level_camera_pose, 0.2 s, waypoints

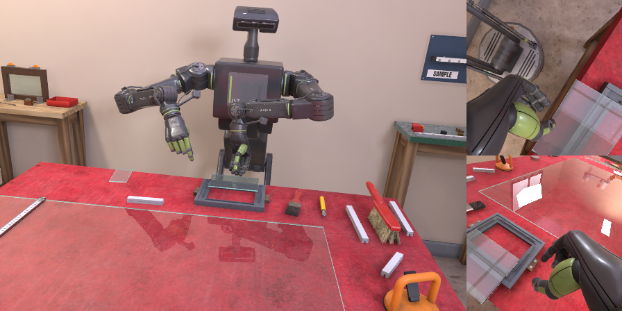R -113 473 1256, 37 93 4, 13 0 -99, 18, tips 15 23 125, 15 70 126, 6 43 75, -10 40 66, -21 39 60. L 54 560 1352, -23 72 -65, -43 -68 -60, 21, tips 15 -29 125, 21 -65 125, 4 -65 125, -13 -65 122, -28 -67 109. Base. Camera 593, 2 35 94, 100 -7 0
R472618564537593504513500401018t500500500i500500500m500500500r500500500l500500500 L514640588477572435457432440021t500500500i500500500m500500500r500500500l500500500 B500500500

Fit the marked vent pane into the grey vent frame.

L513640588481574435465433434021i500500501m500500501 B500501500
